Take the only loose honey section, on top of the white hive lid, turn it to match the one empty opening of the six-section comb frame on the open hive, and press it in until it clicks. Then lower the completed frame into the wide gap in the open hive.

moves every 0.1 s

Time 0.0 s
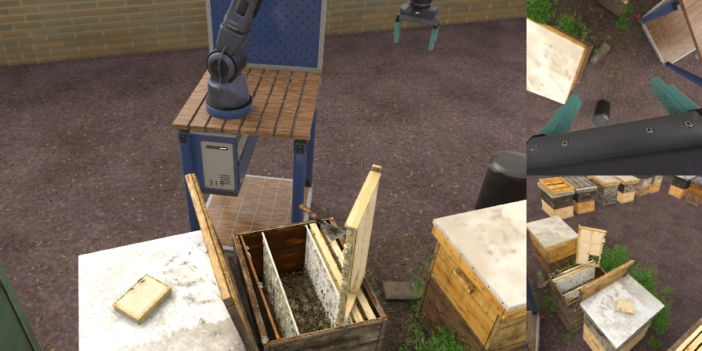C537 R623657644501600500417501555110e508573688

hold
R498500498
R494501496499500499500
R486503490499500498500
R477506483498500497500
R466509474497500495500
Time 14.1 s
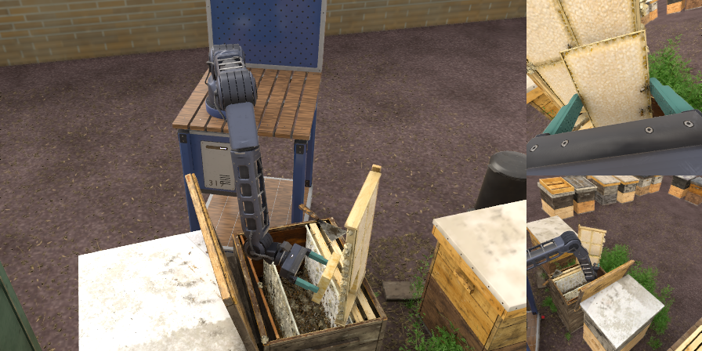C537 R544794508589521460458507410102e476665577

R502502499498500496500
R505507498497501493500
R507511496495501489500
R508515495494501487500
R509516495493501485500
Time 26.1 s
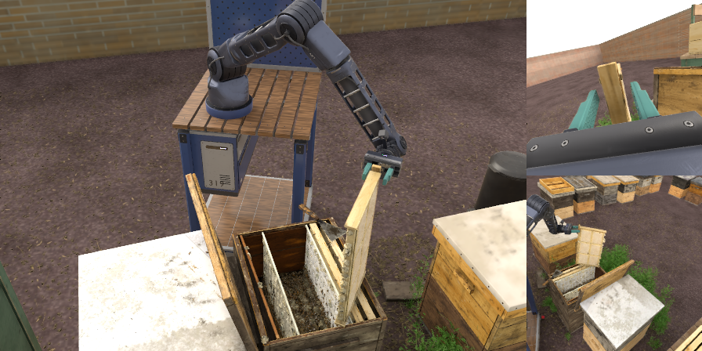C537 R577713530458490410409500542050e524626613

R500500500500500500460
R500500500500500500460
hold
R500499500500500500460
R500499500500500500475
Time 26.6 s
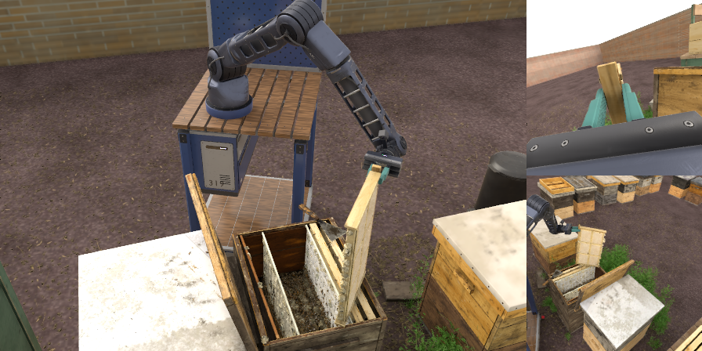C537 R577714530458490410409500542025e524626613

hold
hold
hold
hold
hold
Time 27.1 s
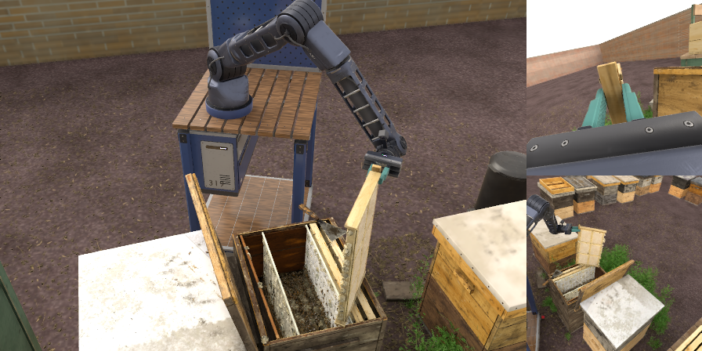C537 R577714530458490410409500542025e524626613

hold
hold
hold
R498497498501500499500
R497496495
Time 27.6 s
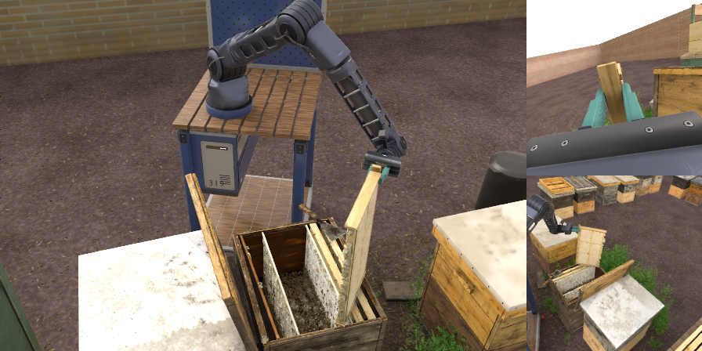C537 R577714530458490410409500542025e524626613

R494493489503500498500
R492491482504500498500
R488488474506500497500
R485485468508500496500
R480483460509500495500e469487492
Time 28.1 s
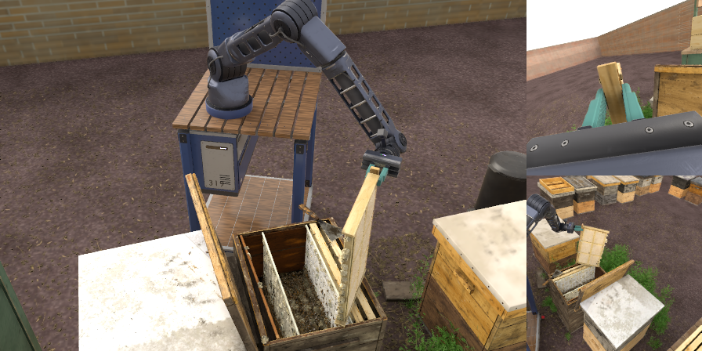C537 R574710523458497409409500542025e519622612

R477481452511500495500
R474482445512500494500
R472483441513500494500
R471486441513500494500
R472488443512500494500
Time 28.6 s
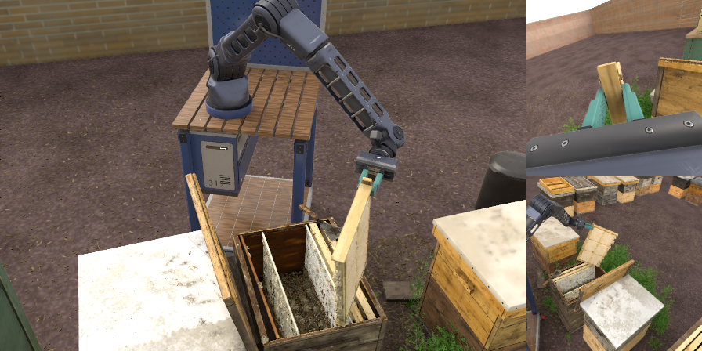C537 R564704502458518411409500542025e505618608

R475492449510500495500
R478494455509500495500e477507486
R482494463507500496500
R486493471505500497500
R491488481
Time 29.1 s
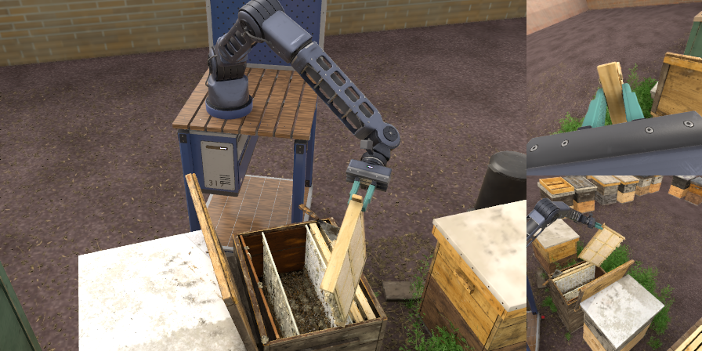C537 R556702484460534415409500542025e495619603

R495482490
R498478497
R501478500498500501500
R501482502
hold
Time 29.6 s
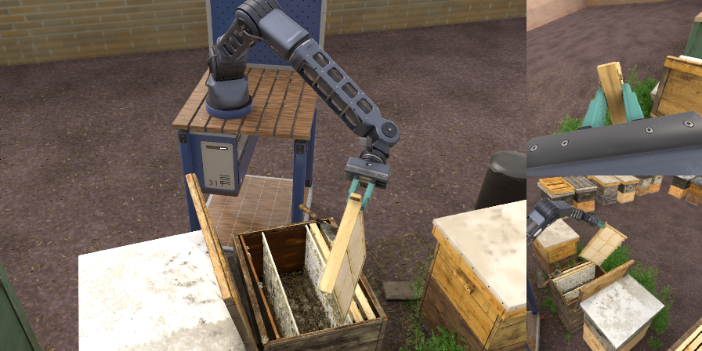C537 R554698481460536415409500542025e494618603

R500491501497500500500
R500494501496500501500
hold
hold
hold
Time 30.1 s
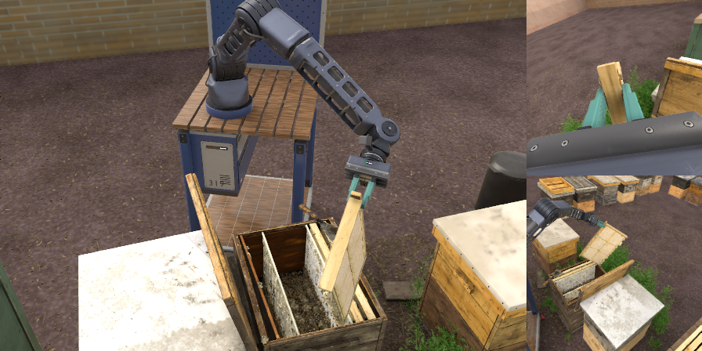C537 R554697481460534415409500542025e494618604

R501494504
R501494508
R501494514
R501495520
R501495528
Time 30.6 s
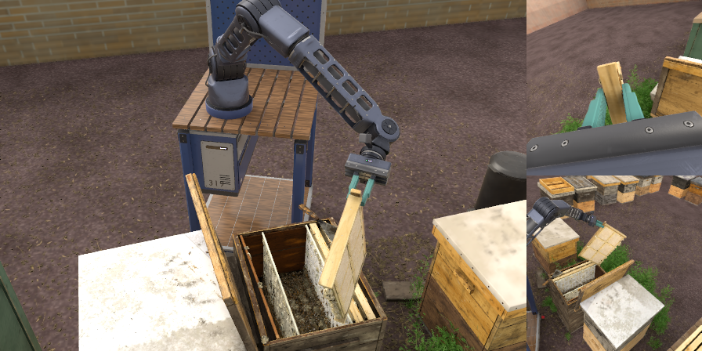C537 R555697485460534415409500542025e493616605

R502494536
R503494545498499501500
R504494553e494475520
R504494560500498501500e493473523
R504494566e495472526
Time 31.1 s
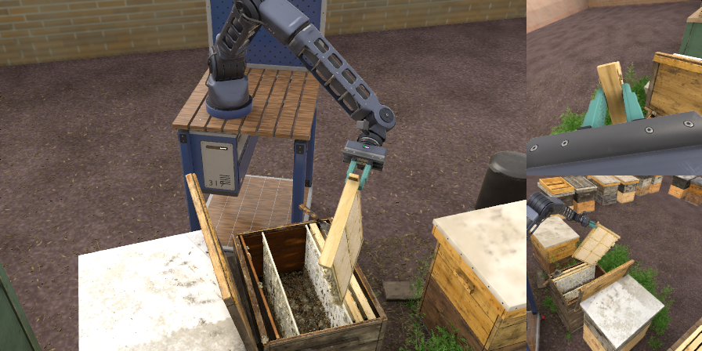C537 R556697502461535415409500541025e492608612

R504494569498498500500e498471529
R504494571e500471531
R504494571e501473531
R503494571499499501500e502474531
R504494571
